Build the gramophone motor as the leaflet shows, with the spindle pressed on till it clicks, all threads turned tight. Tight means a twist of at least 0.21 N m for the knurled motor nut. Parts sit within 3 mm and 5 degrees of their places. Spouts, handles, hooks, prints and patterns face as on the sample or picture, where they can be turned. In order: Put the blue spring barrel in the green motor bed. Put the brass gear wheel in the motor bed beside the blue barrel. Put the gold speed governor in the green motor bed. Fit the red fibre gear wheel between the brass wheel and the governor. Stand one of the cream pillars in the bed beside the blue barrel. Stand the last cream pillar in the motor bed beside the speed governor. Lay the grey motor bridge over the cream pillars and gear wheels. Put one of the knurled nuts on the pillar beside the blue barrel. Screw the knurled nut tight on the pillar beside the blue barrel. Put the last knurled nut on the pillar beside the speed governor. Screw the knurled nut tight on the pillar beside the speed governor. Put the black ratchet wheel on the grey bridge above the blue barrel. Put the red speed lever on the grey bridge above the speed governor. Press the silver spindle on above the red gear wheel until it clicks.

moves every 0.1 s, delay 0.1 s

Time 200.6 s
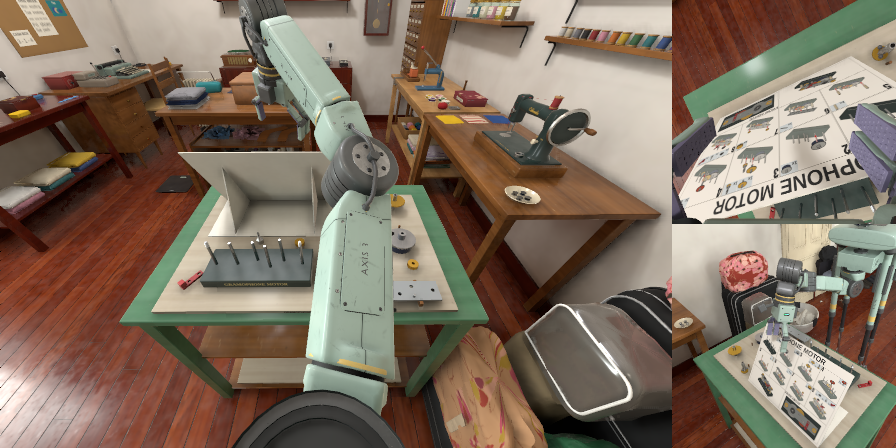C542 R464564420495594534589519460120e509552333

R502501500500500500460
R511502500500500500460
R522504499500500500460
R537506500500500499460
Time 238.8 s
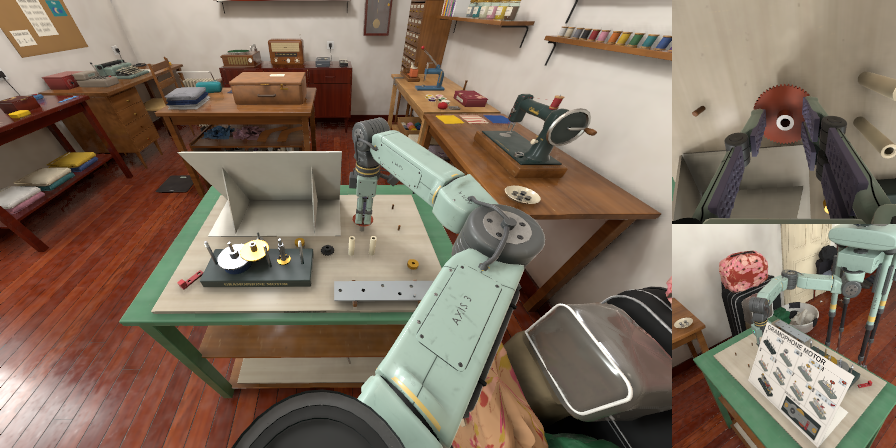C542 R521622396500600500491500400035e558569314

hold
hold
hold
hold
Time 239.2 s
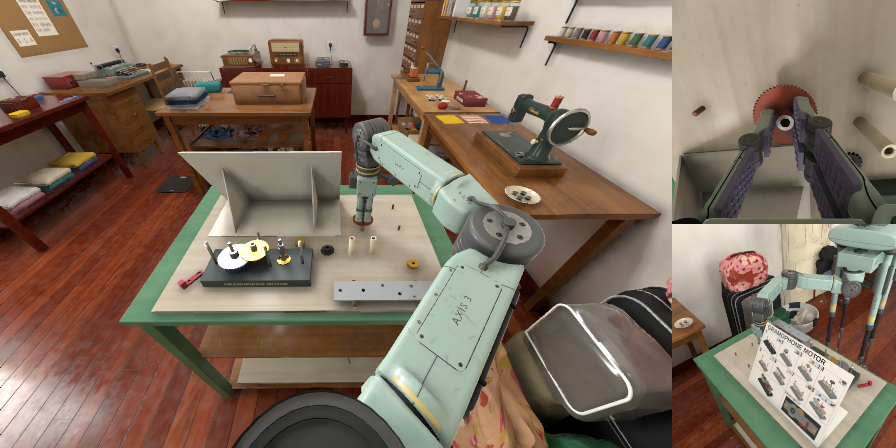C542 R521622396500600500491500400014e558569314

hold
hold
R500499500
R500493500
R500486500
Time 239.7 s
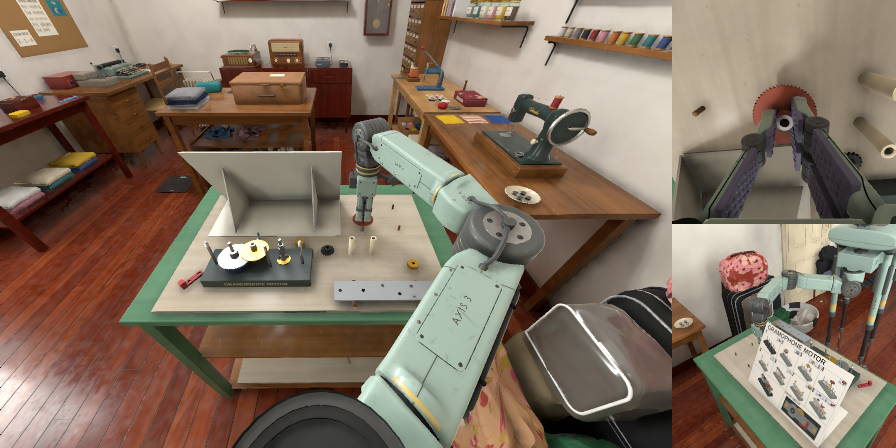C542 R521620396500600500491500400014e558569314

R500482500
R500484500
R499490500
hold
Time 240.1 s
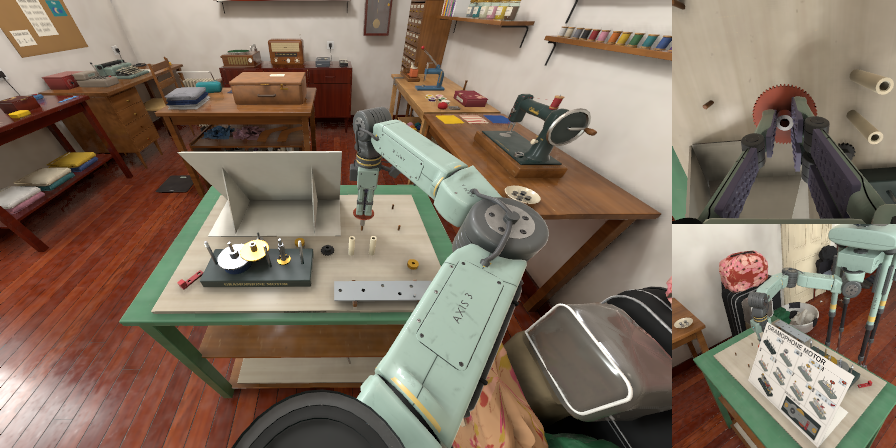C542 R521615396500600500491500400014e558566314

R500500500
hold
R500499499
R500492494500498501500
R500483488500495502500
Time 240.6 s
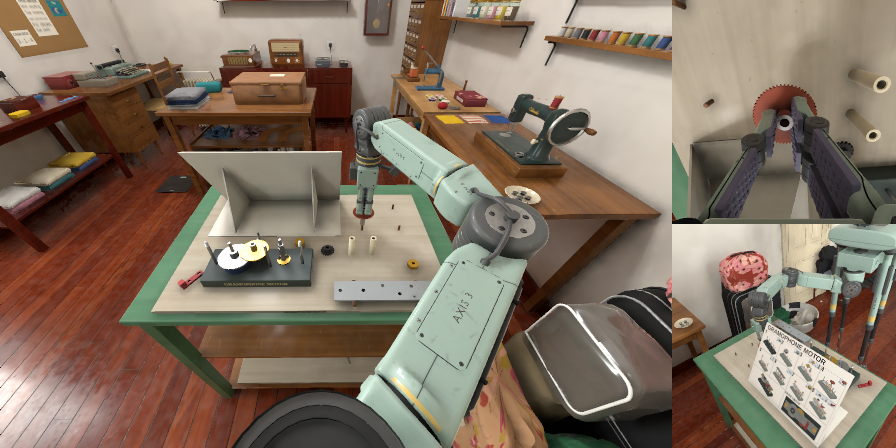C542 R521613394499600500493500400014e558565313

R499473479500491504500e512495487
R496468470499487505500
R488469464499485504500
R480472460500483504500e513479477
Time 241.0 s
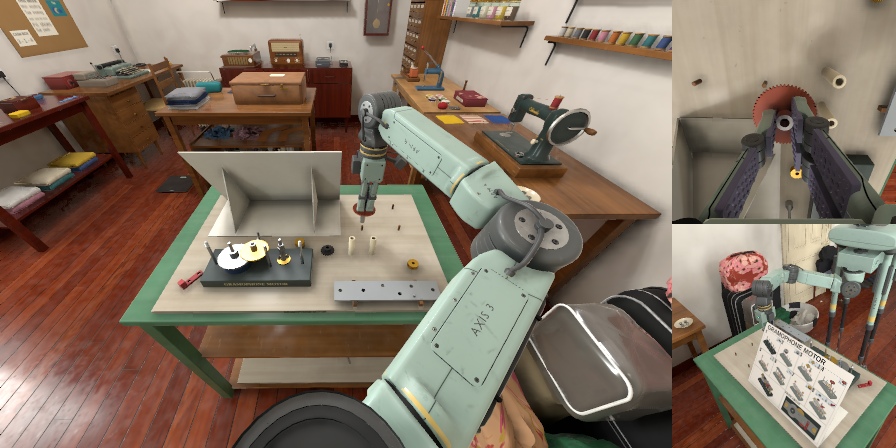C542 R518600382494600500511501401014e564562306

R473476459500482503500e509478480
R469480460500483502500
R463484462500482502500
R462487465501483501500
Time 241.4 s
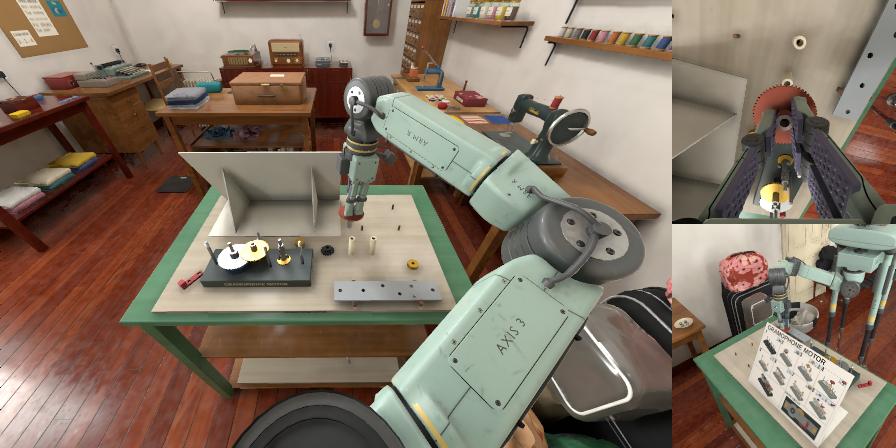C542 R505593366491600499536502407014e567556300

R458488467501483501500
R455490469501482500500
R452493472501482499500
R451495476501482499500
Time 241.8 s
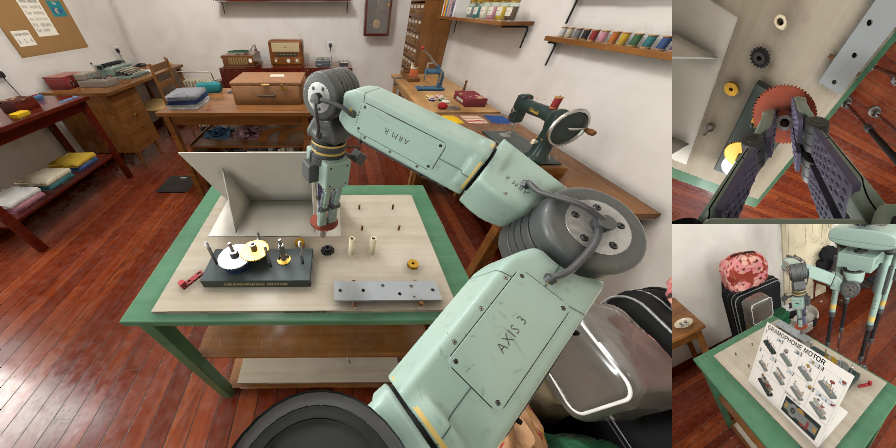C542 R486589353493600500558504418014e563552303

R450497482501483499500e474494525
R448500488501483498500e468496530
R449503497501484497500
R453506505501486497500
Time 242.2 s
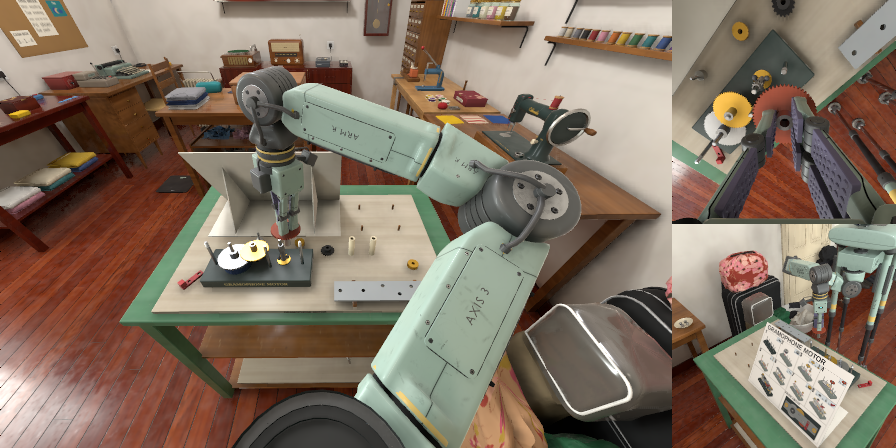C542 R465590350497600500576502435014e550549314

R465507509501489497500
R477507509501493498500
R489504506
R497501502500499500500
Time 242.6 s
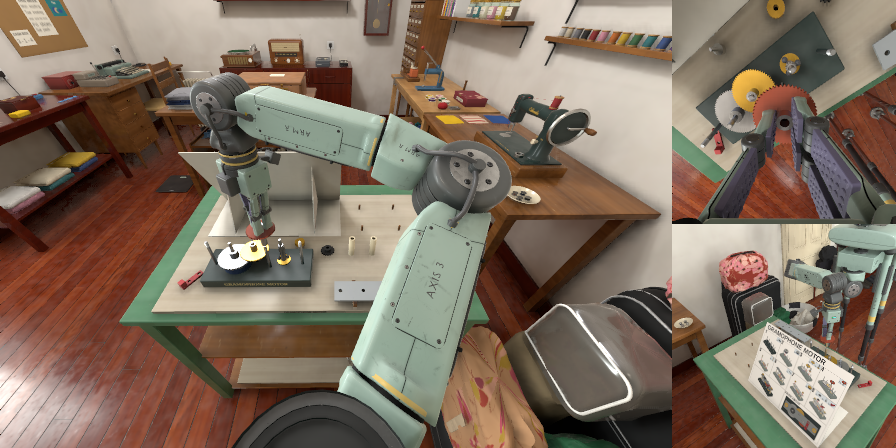C542 R456592353500600500581500441014e540549321

hold
hold
R500504501
R500508501
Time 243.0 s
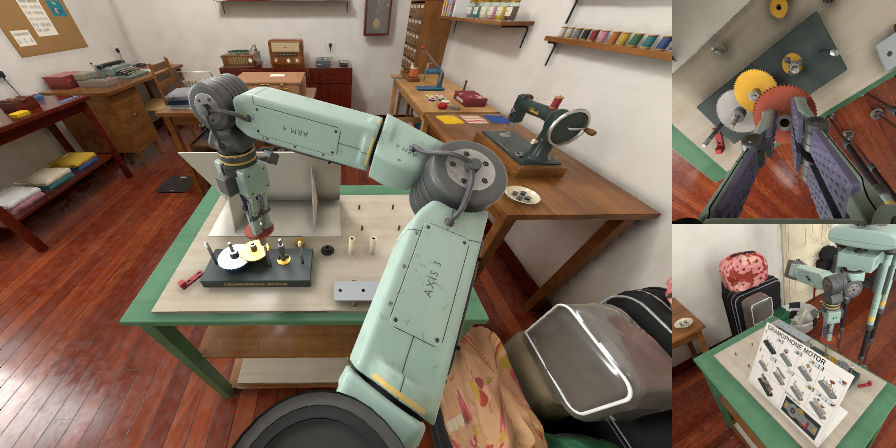C542 R457593353500600500581500442014e540549321

R500509501
R500507501
R500504500
hold
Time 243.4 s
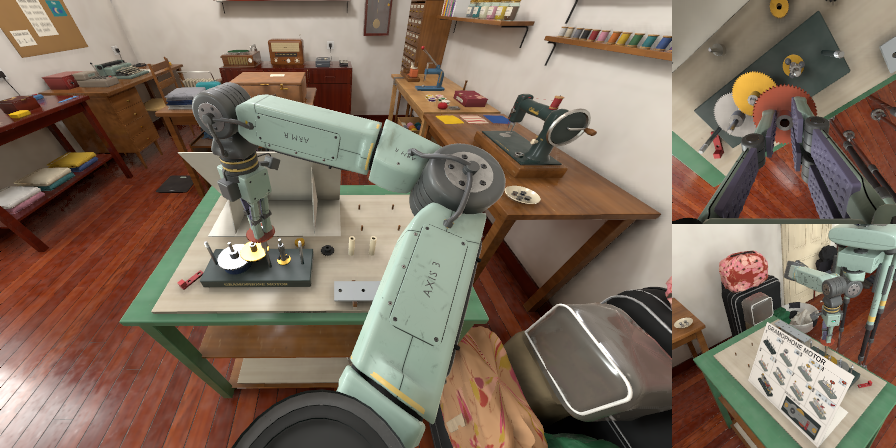C542 R457596353500600500581500442014e540550322

hold
hold
R500509500
R500519500
R500527500
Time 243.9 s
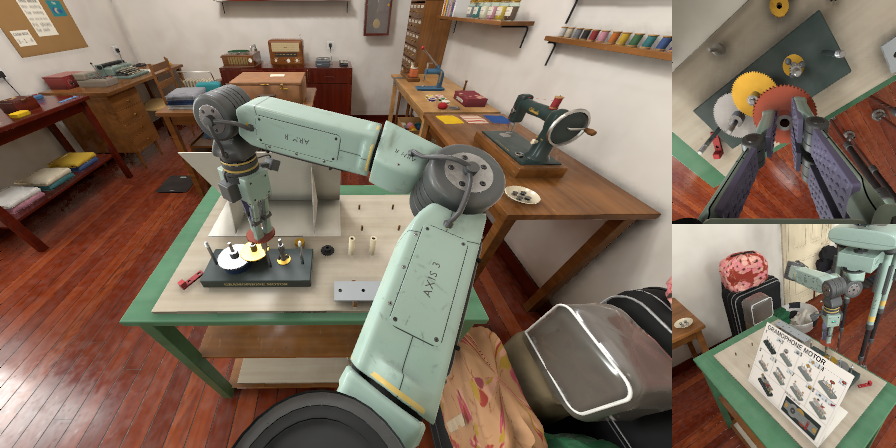C542 R456598353500600500581500442014e540552322

R501530500
R500530500
R500526500
R500520500
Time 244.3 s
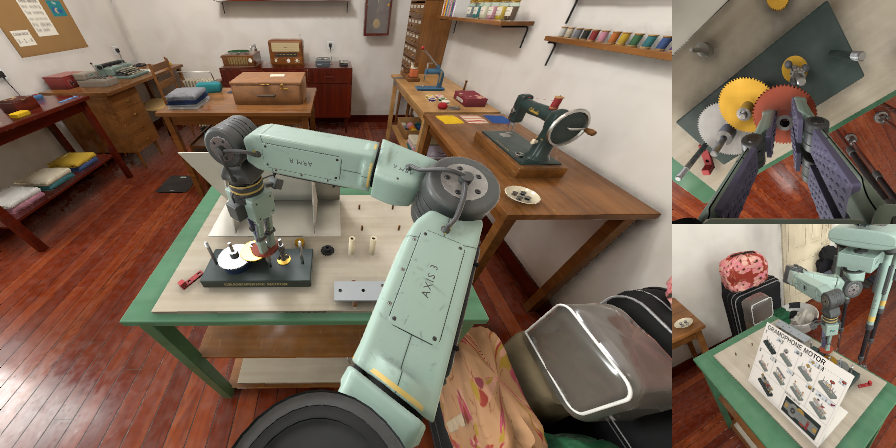C542 R457610353500600500581500442014e542557323

R500511500
R500505500
hold
hold
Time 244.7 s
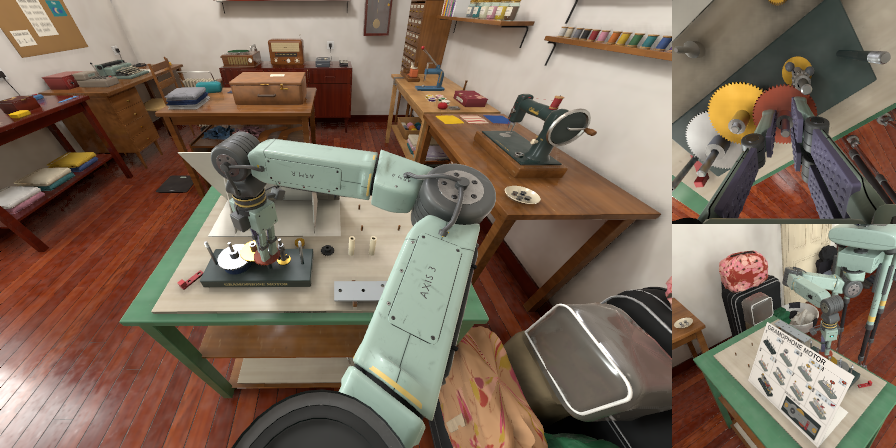C542 R456615353500600500581500442014e542558323

R500501500500500500511
hold
hold
hold
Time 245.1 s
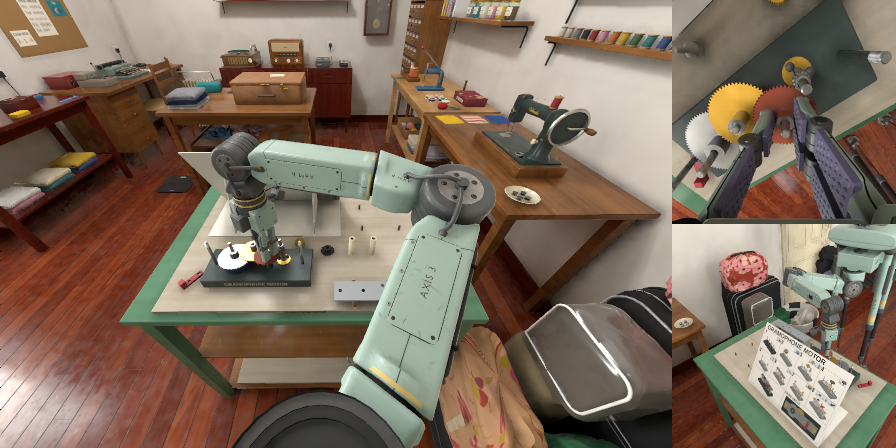C542 R456615353500600500581500442025e542558323

hold
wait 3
R500490500e500499500
R501479500500500500511
R503471501501499500500
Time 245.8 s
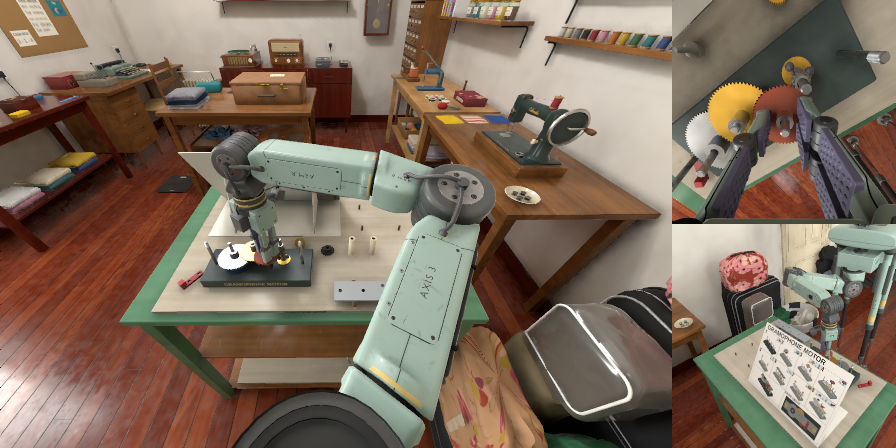C542 R457612353500600500581500442025e542558323

R508469502502497500500
R522476506504494500500
R537486510507490499500
R548497513509488498500
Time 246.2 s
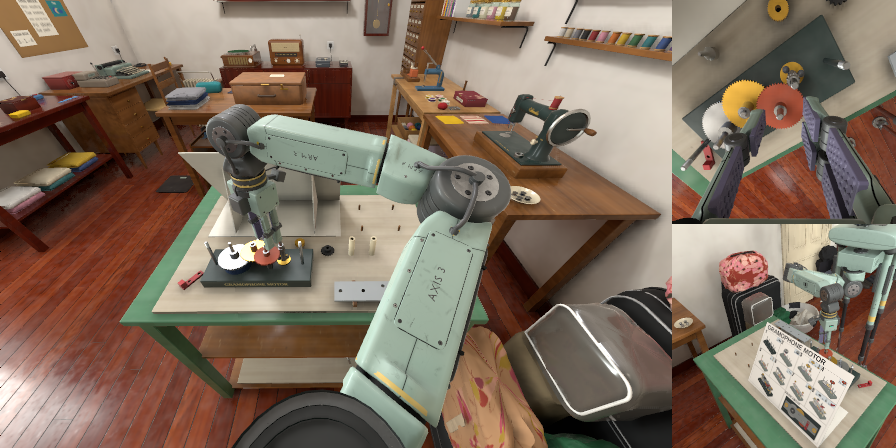C542 R465601355500600506586503449036e548554318

R550504515510487497500
R551510516509487497500e537517472
R551513516509487496500e535519471
R552516516509487496500e533520469
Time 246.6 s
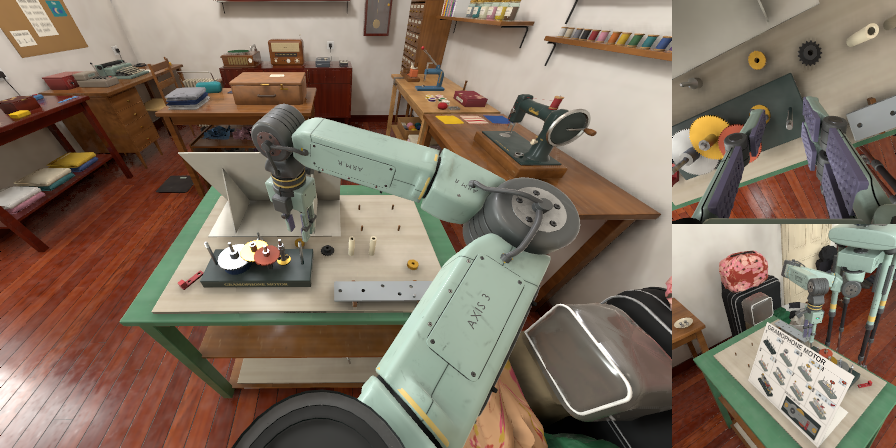C542 R487604362501598520594506467036e563560306

R549517516509487496500
R548520516509487495500
R543520514508488495500
R532517511505491496500
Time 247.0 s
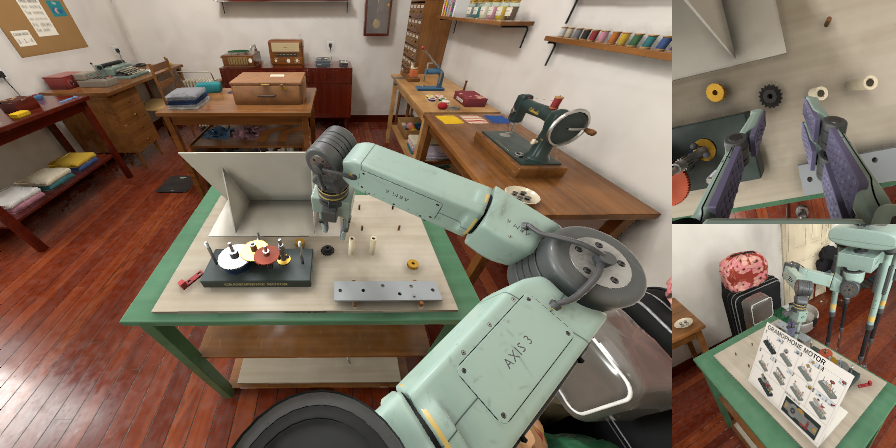C542 R504611367502595531599503483036e575568293

R521514507503495497500
R510508503
R503503501501499499500
R500500500
